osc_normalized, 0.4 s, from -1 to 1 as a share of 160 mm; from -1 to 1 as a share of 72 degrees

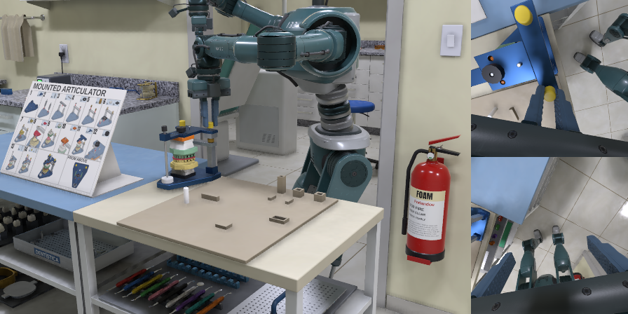R 398 -124 1191, 0 0 -100, 0 -100 0, 110. L 379 219 1026, 0 0 -100, -94 -35 0, 17. Base. Camera 416 1707 1332, -7 -96 -26, -100 8 -2

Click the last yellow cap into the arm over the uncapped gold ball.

[0.000, 0.000, 0.000, 0.000, 0.000, 0.000, -1.00, -0.001, 0.001, -0.082, 0.000, 0.000, 0.000, 1.00, 0.000, 0.000, 0.000]
